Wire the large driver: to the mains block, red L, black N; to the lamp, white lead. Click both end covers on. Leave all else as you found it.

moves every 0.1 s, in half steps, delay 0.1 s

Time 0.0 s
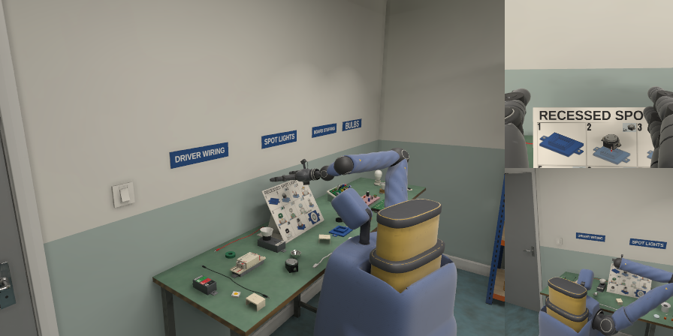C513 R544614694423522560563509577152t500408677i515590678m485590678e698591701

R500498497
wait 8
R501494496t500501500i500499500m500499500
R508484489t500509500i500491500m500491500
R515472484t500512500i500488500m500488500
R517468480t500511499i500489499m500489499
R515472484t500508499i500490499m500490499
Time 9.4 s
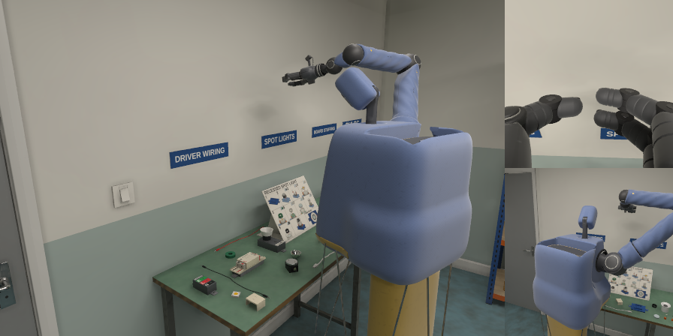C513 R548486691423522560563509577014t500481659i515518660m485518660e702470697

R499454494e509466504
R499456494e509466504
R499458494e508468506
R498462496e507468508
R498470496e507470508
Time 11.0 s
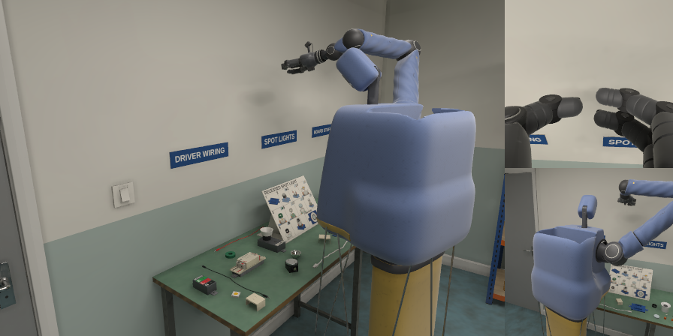C513 R545471687422522558561509578014t500481659i515518660m485518660e700453696

R495494486 B471525524
B465530529
B460533534
B455537538
B451540541
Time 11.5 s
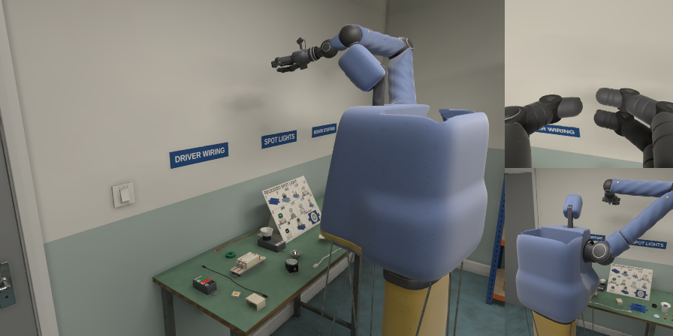C513 R530471653416522550553509585014t500481659i515518660m485518660e684452681

B448542543
B446544544
B445545546
B445545546
B446544545
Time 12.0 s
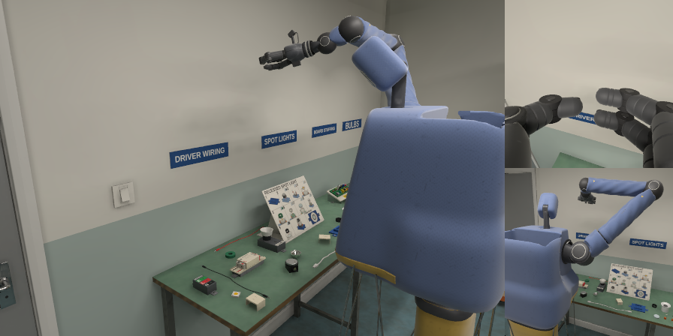C513 R514471600409522536538509592014t500481659i515518660m485518660e662453653

B448543543
B450541542
B452539540
B457536536
B463532531
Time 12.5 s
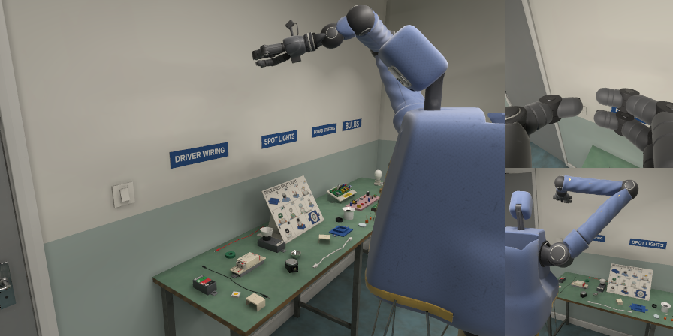C513 R507471548405522521523509597014t500481659i515518660m485518660e645453623

B468527527
B473522522
B480517517
B487512511
B493506506
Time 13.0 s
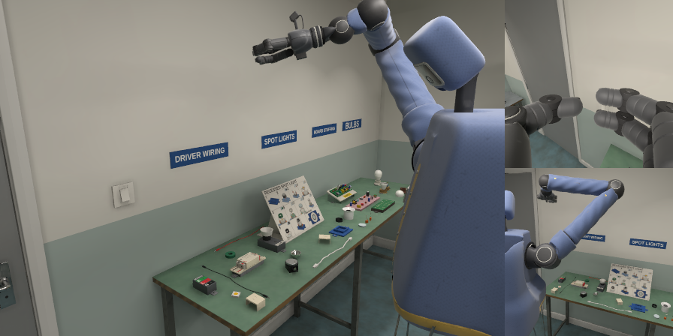C513 R507471519403522513515509598014t500481659i515518660m485518660e637454605

hold
hold
hold
hold
hold
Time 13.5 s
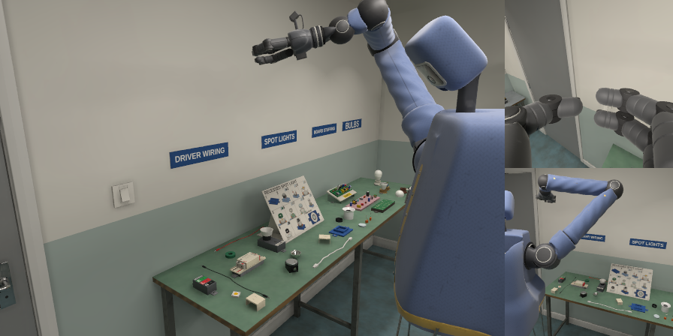C513 R507471518403522512514509599014t500481659i515518660m485518660e636453602

hold
hold
hold
hold
R496530512500502497500
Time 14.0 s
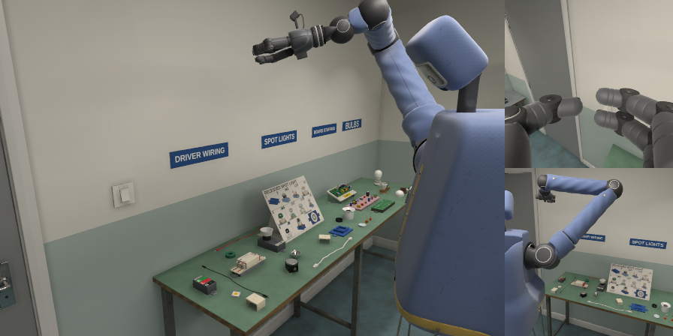C513 R507471517403522512514509599014t500481659i515518660m485518660e636453602

R491562528499504492500
R486582542497504490500e494544535
R485590546498506489500e510532530
R487594548498506489500e518526523
R489594544498506489500e507534528
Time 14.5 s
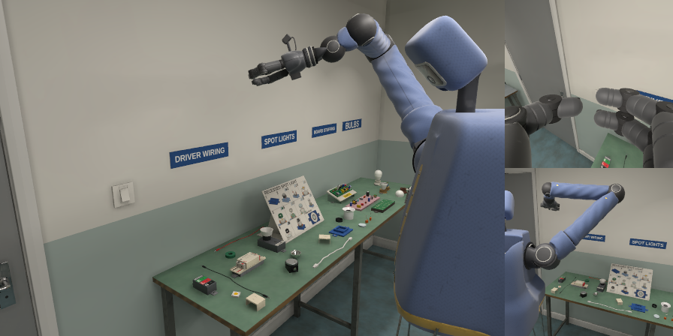C513 R503490528406530516519509598014t500481659i515518660m485518660e634459607

R488592546497506488500e494546535
R484594548497506488500e488552539
R484592548497506488500e487554538
R485592546498506489500e487556538
R487592548498506489500e491556536
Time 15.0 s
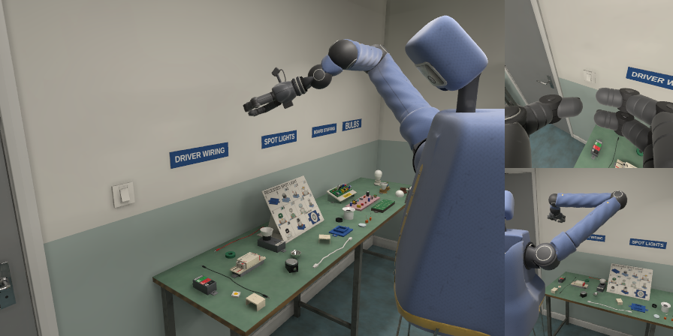C513 R499517542410540519525509596014t500481659i515518660m485518660e632468614

R487592548498506489500e491558536
R485592546498506489500e491560536
R484594548497506488500e492562534
R484592548497506488500e493562532
R487592548498506489500e494562531
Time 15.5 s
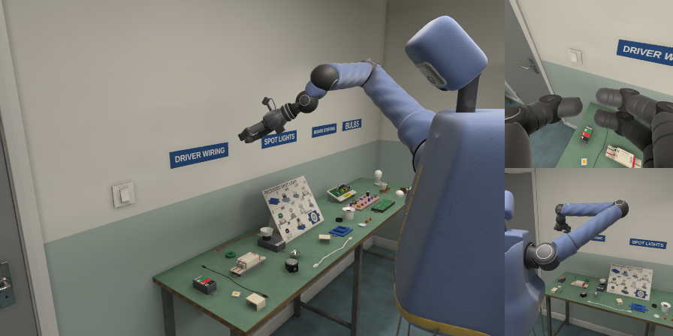C513 R494543556416550523531509595014t500481659i515518660m485518660e627481621

R487592548498506489500e496562529
R485590546497506490500e497562528
R487582540497506490500e496558525
R490572537499504492500e500552520
R490572537499504492500e502562524
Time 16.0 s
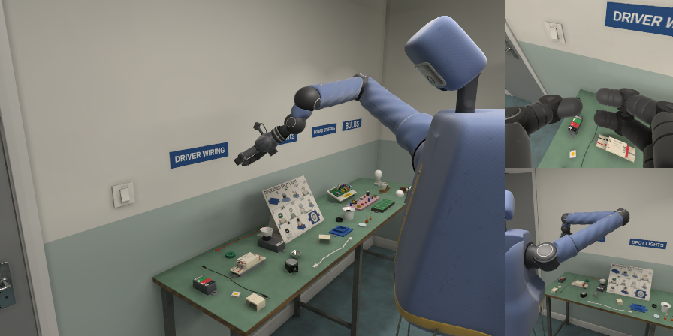C513 R490567569423558526537507593014t500481659i515518660m485518660e624495627

R489580542497506490500
R485590546497506490500
R484594548498506489500
R485592546498506489500e496550515
R485592546498506489500e498546513
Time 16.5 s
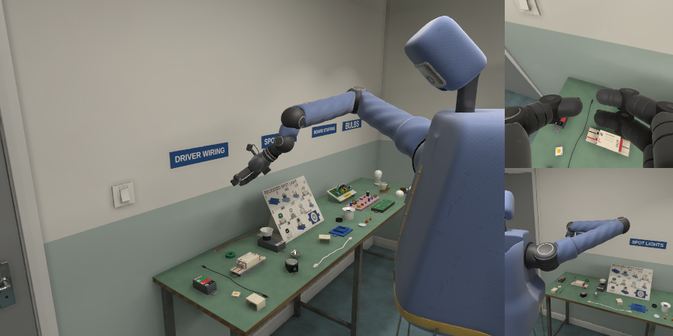C513 R486592582430566529542505591014t500481659i515518660m485518660e621510632

R485590546497506490500e496548512
R486592549497506490500e493548510
R486592549498506489500
R487592548497506488500
R485592546496506489500
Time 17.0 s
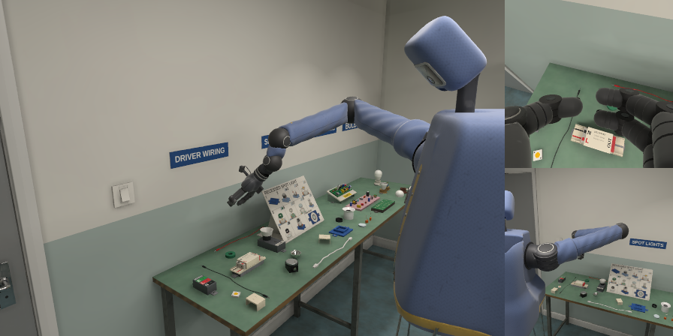C513 R482618596439573531547502588014t500481659i515518660m485518660e616520633

R484590548497504490500e480542503
R484592548497504490500e473538500
R484590548498506489500e470536497
R486586545499506492500e474540498
R488570536499504492500
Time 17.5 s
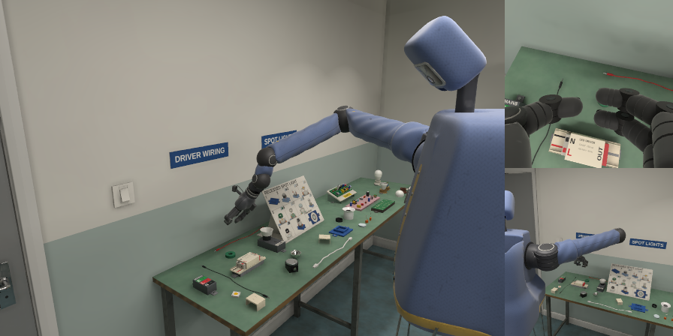C513 R477644610449580531552499585014t500481659i515518660m485518660e609530633

R494550525
R497522510
R502502501500502500500
hold
hold
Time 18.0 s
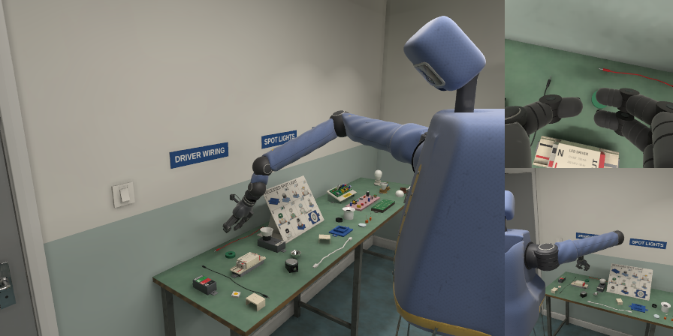C513 R476653615452582532554498584014t500481659i515518660m485518660e605535633

hold
Rt500491506i500492502m500492502
Rt500484509i500488501m500498505
Rt500485508i500488500m500500505
Rt500491505i500486497m500505506
Rt500496503i500485495m500505506
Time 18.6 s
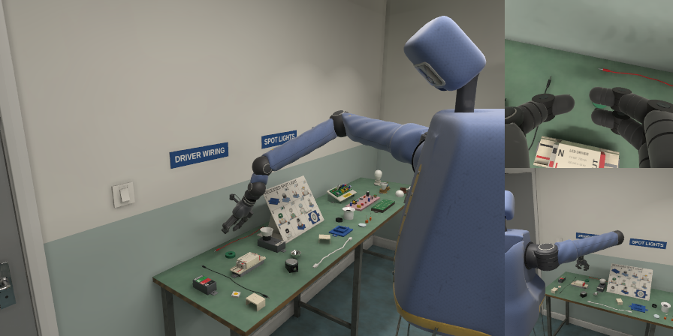C513 R476653615452582532554498584021t500468667i515508662m485515665e605535633

Ri500485494m500506506
Ri500485493m500506505
Ri500489494m500506505
Rm500507505
Rm500507505
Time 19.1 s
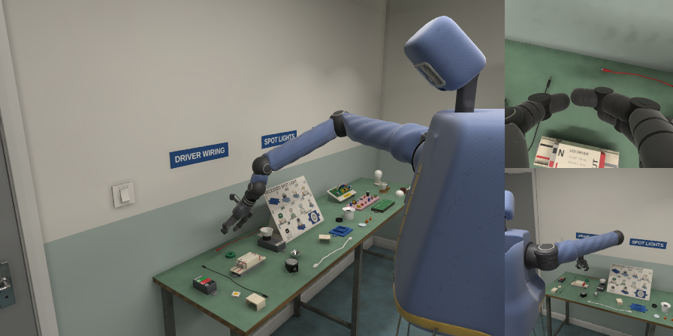C513 R476653615452582532554498584019t500464670i515487654m485524673e605535633

hold
hold
R498518516502500504500
R495542536504500508500
R493560552506500509500
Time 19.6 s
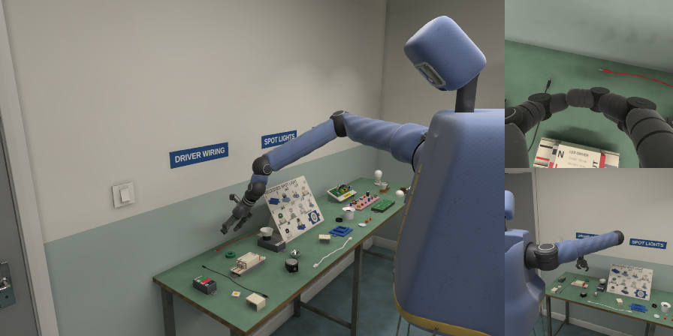C513 R475654616452581532554498584021t500464670i515484652m485531678e605536633

R490564557506498512500e514546508
R490566557506498512500e512546507
R492564557506500512500e509546504
R492550547506500512500
R496540535504500511500
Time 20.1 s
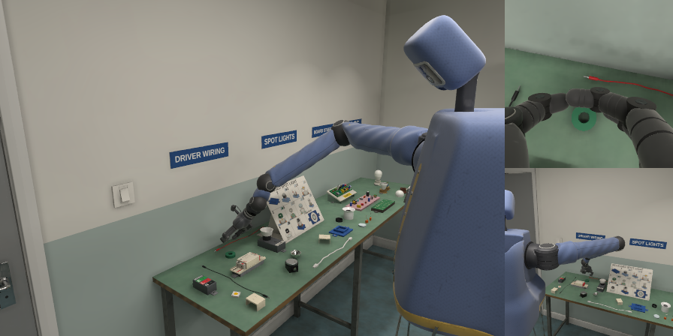C513 R472672631445575536554499584021t500464670i515484652m485531678e608547634

R498518519
R501504506
hold
hold
R478506513
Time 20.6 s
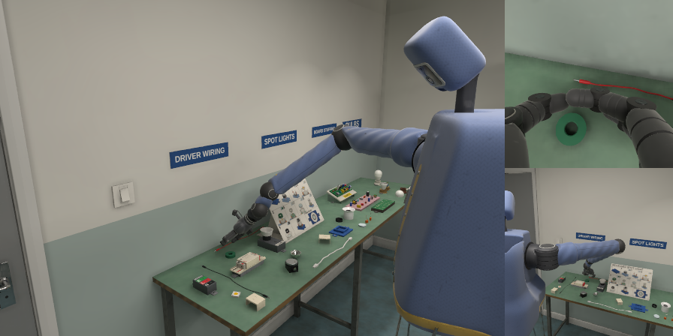C513 R471678637442572537554500584021t500464670i515484652m485531678e609551635

R456514529
R442520537
R442520537502500501500
R459524524
R480526513
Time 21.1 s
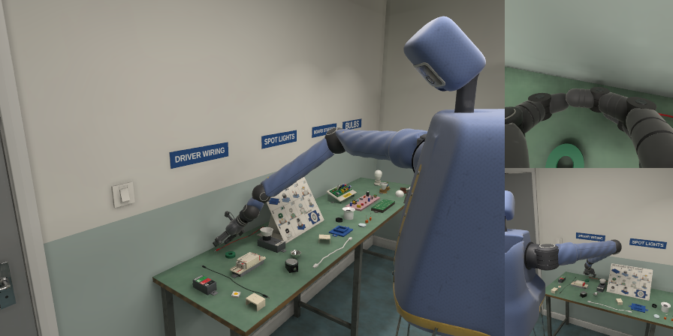C513 R460683644442572537554500584021t500464670i515484652m485531678e600555631

R496522502
R503516500
hold
R499504494
R490504477e479502492
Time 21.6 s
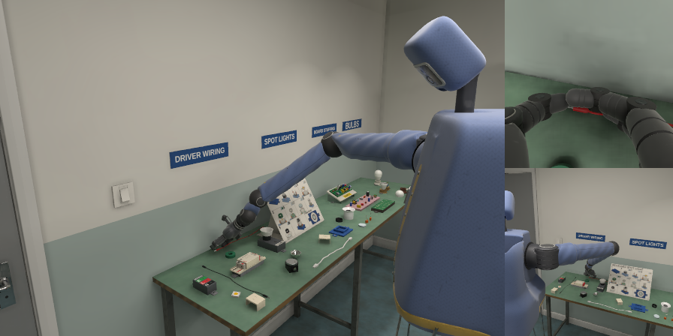C513 R457687646441572538554500584021t500464670i515484652m485530678e596559630

R478502459
R470504447m500497501
R470504447m500494500
R471504448m500491500
R472504447497498500500m500488498
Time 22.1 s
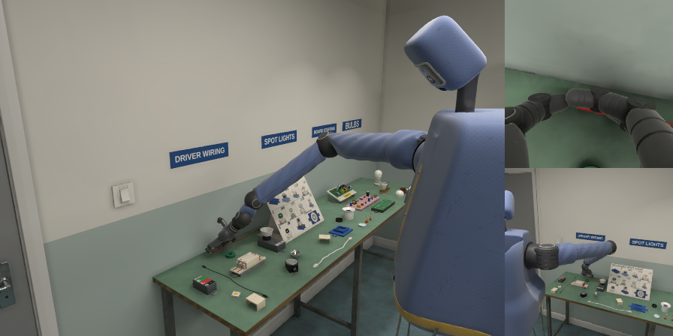C513 R452687638442571538554499584023t500464670i515484652m485534679e589559627

R479504444497494500500m500487498
R489504442499492502500m500489497
R502502444499488502500m500495498
R512502444497482500500m500503500
R518500449497480500500m500512502
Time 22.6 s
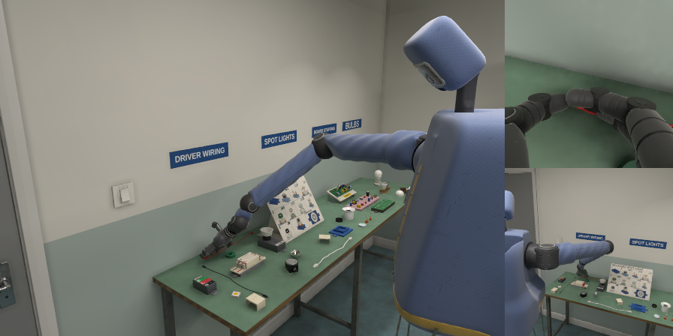C513 R448688624439571535549499587017t500464670i515484652m485522676e585559625

R521498456500482500500m500520503
R513484472500488500500m500522503
R504470488t500499501m500519503
R501462496m500502501
R502466497m500489499
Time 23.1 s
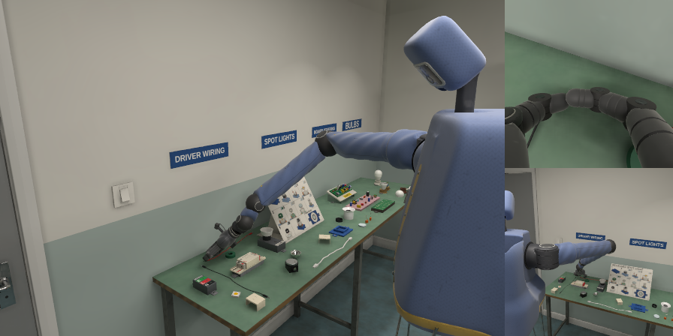C513 R451685616436571527538499593029t500463670i515484652m485545680e589556627

R501478496m500485498
R501490496t500501499m500489498
Rm500494499
hold
hold
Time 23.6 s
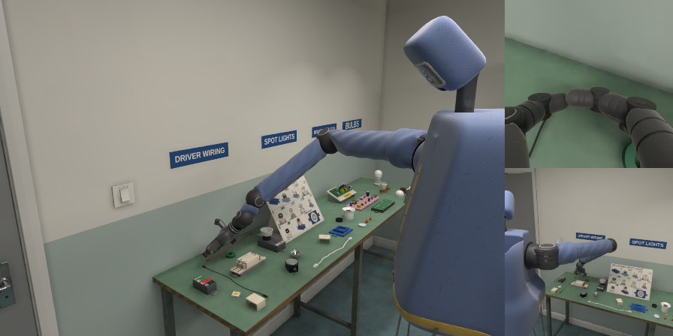C513 R451681616436572527538499593022t500464670i515484652m485532678e591554628

hold
R495492494479522494500t500501494i500521507m500510493e480500493
R489488492460544490500t500510489i500534508m500503482
R484486491448556486500i500530507
R488490493445562484500m500495489
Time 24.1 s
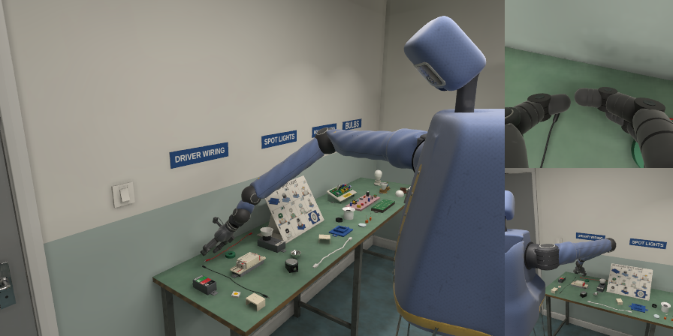C513 R450680615442577525552511585028t500467664i515500657m485535671e587554626

R488494493447568480500t500507498m500492497
R490504493452572477500t500508499m500488499
R490510493458576476500i500501500m500488500
R489510494462578474500t500502499i500499499m500500499
R489510494469578472500t500507496i500494497m500498497e395528426
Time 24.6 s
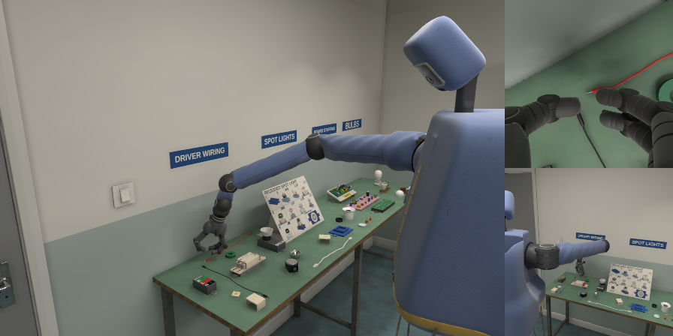C513 R447681613470594513593526528018t500480658i515517660m485523660e574560618

R489510494474576471500t500499500i500499500m500498500
R490510493480568473500t500504498i500496498m500492498
R495508494485554476500t500498503i500504502m500499502e408524413
R498502493492532487500t500500501i500501500m500500501e439510442
Rt500498502i500504502m500500502
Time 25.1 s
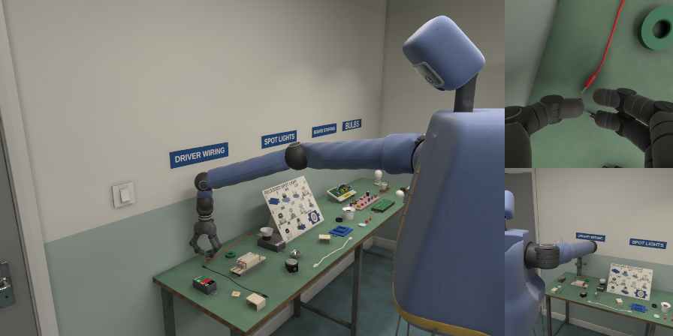C513 R446685612498600500593502462010t500483657i515514658m485518658e551566600

Ri500502501
hold
R502498501m500499500
R508510516
R516524529500502500500
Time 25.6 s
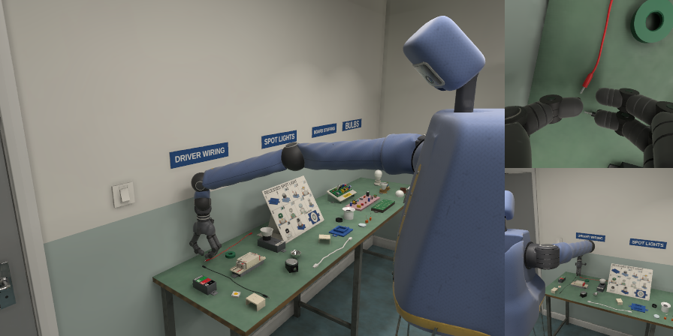C513 R445685612500600500591500458014t500481659i515517660m485518660e548566598

R520530533
R516528525
R509524514
R503518502
R502510497
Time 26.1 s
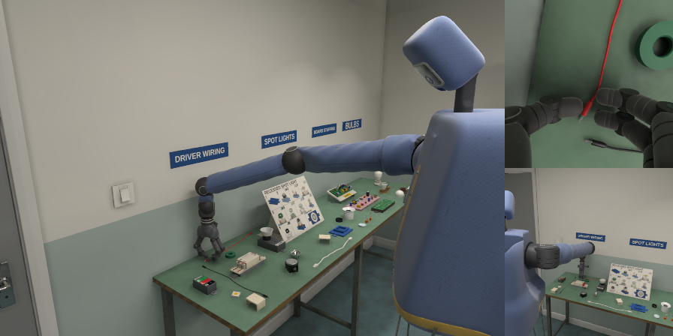C513 R449693619500600499590500457014t500481659i515517660m485518660e549570598

hold
hold
hold
hold
Rt500505500i500496501m500495500
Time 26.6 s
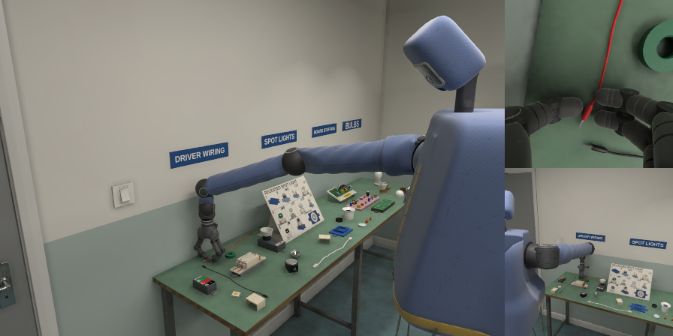C513 R449694620500600500590500457014t500481659i515517659m485518660e549571597

hold
Rm500495500
Rt500504500i500496501m500495500
Ri500496501m500495500
Rt500504500i500496501m500495500
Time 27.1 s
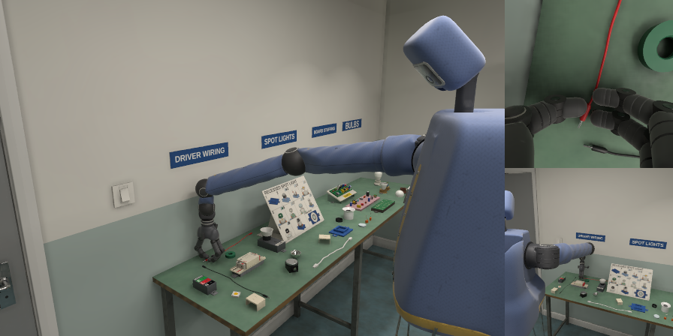C513 R449694620500600500590500457004t500486659i515513659m485512660e549571597

Rt500498500i500496501m500494500
Ri500496501m500500499
Ri500496500
Ri500496500
Ri500496501
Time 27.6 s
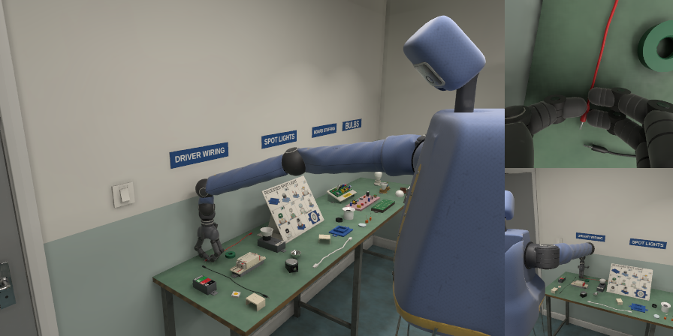C513 R449694620500600500590500457000t500486659i515508660m485508660e549571597

Ri500496501
Rt500502499i500501501m500499500
Rt500504498i500500499m500497499
hold
R504484495t500504498
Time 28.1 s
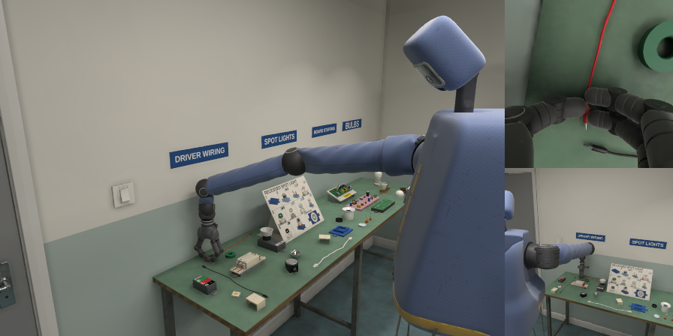C513 R449694620500600500590500457000t500486658i515505659m485509660e549571597

R506462495i500499500m500497499
R506442495t500504498
R509432492t500504498i500498500m500496499
R506448492t500505497i500498499m500496498e493470502
R504478495501500498500t500505497i500498499m500495498
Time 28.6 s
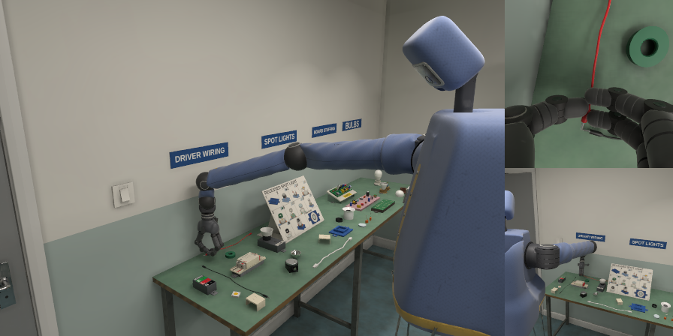C513 R449684619499600500590501457000t500488658i515504658m485509660e553565602

R499494494t500506497i500498499
Rt500503499i500500501m500497499
hold
R504496498
Ri500499500
